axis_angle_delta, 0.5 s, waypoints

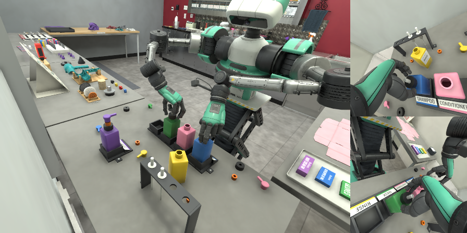R 431 -82 153, 1 0 -100, -51 86 0, 43, tips 15 18 125, 24 76 125, 6 76 126, -10 40 66, -21 39 59. L 436 109 151, 0 -1 -100, -88 -47 0, 44, tips 15 -18 124, 24 -76 125, 7 -76 125, -10 -40 66, -21 -39 59. Base. Camera 901 392 561, -61 -59 -53, -73 68 8

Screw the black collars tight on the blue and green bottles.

right position: 0.2 0.1 0.1; rotation: -0.01 0.00 1.00 34.8; gripper: 4.4; thumb: 0.0 0.0 0.0; ring: 0.0 0.0 0.0; little: 0.1 0.0 0.0
left position: -0.1 0.0 0.1; rotation: 0.02 0.00 1.00 33.8; gripper: 4.3; thumb: 0.0 0.0 0.0; index: 0.0 0.0 0.0; middle: 0.0 0.0 0.0; ring: 0.0 0.0 0.0; little: 0.0 0.0 0.0
base: 0.0 0.0 0.0
